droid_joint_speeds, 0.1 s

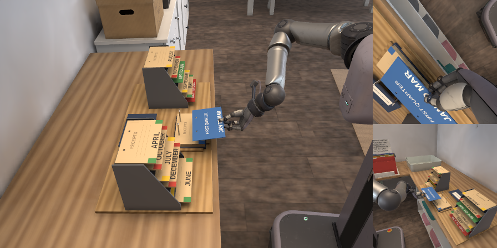R joints 75 53 71 132 13 71 95, 469 -93 866, 99 9 -11, -11 -1 -99, 0, tips 13 35 104, 20 45 105, 6 44 105, -9 35 47. Torso joints 761. Base. Camera 433 758 1561, 15 -76 -64, -99 -14 -6

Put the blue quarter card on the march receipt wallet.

[0.06, 0.34, -0.08, -0.03, -0.05, -0.34, -0.12, 1.00, 0.000, 0.000, 0.000, 0.000, 0.000, 0.000, 0.000, 0.000, 0.000, 0.000, 0.000, 0.000, 0.000, 0.000, 0.000, 0.00]
